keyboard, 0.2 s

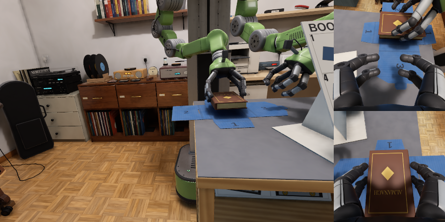R 201 168 606, -4 77 -64, -100 1 7, 94, tips 18 -55 146, 18 55 146, -18 58 146, -18 -58 146. L 345 151 567, -67 75 5, 6 0 100, 40, tips 18 28 131, 18 -28 131, -18 -28 131, -18 28 131. Base. Camera 229, -2 33 94, 100 7 0

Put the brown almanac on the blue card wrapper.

R> d1 f5 s1 middle 0 -1 0 ring 0 2 0 L> x3 thumb 0 -2 1 index 0 1 0 middle 0 1 0 ring 0 -1 0
